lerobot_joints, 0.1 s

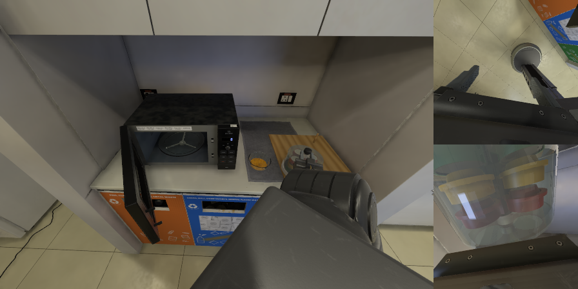R joints -32 9 54 109 20 -16 26, 153 -778 1058, 35 -94 0, 94 35 0, 34. L joints 155 49 -123 135 -77 42 149, 350 329 1320, 0 0 -100, -34 -94 0, 110. Torso joints 887. Base. Head -48 40. Camera 107 -63 1592, 51 -57 -64, -74 -67 0
{"right_j1.pos": -31.7, "right_j2.pos": 8.6, "right_j3.pos": 53.6, "right_j4.pos": 109.5, "right_j5.pos": 20.0, "right_j6.pos": -16.1, "right_j7.pos": 26.3, "right_grip.pos": 31, "left_j1.pos": 154.7, "left_j2.pos": 49.4, "left_j3.pos": -122.5, "left_j4.pos": 135.1, "left_j5.pos": -76.6, "left_j6.pos": 41.6, "left_j7.pos": 148.8, "left_grip.pos": 100, "t1.pos": 886.7, "forward.pos": 0.0, "left.pos": 0.0, "turn_left.pos": 0.0, "pan.pos": -47.9, "tilt.pos": 40.0}

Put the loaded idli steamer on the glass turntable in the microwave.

{"right_j1.pos": -31.7, "right_j2.pos": 8.7, "right_j3.pos": 53.7, "right_j4.pos": 110.0, "right_j5.pos": 20.1, "right_j6.pos": -16.7, "right_j7.pos": 26.0, "right_grip.pos": 0, "left_j1.pos": 154.7, "left_j2.pos": 49.4, "left_j3.pos": -122.5, "left_j4.pos": 135.1, "left_j5.pos": -76.6, "left_j6.pos": 41.6, "left_j7.pos": 148.8, "left_grip.pos": 100, "t1.pos": 886.8, "forward.pos": 0.0, "left.pos": 0.0, "turn_left.pos": 0.0, "pan.pos": -47.8, "tilt.pos": 40.0}
